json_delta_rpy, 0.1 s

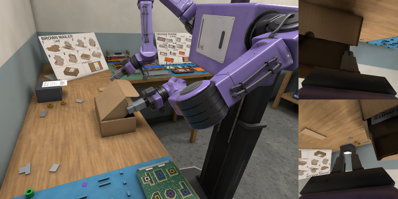R 477 -244 138, 76 -19 -62, 22 98 -3, 22. L 434 16 104, 93 13 -34, -15 99 -2, 2. Base. Camera 530 610 455, -25 -86 -45, -97 24 6

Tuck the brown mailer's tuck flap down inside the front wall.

{"right": {"position": {"x": -0.5, "y": 7.0, "z": 8.5}, "rotation": {"roll": -1.1, "pitch": 3.7, "yaw": 7.0}, "grip": 0.33}, "left": {"grip": 0.00}}
